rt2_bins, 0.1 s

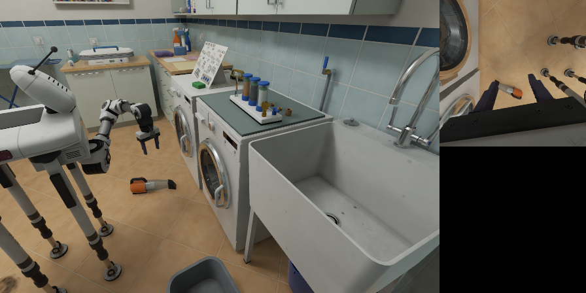R 514 -47 684, 0 0 -100, -96 -29 0, 64. Base. Camera 346 -1067 1307, 43 73 -53, 86 -51 -1

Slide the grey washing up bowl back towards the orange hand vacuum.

0 128 112 118 128 127 141 106 128 128 128
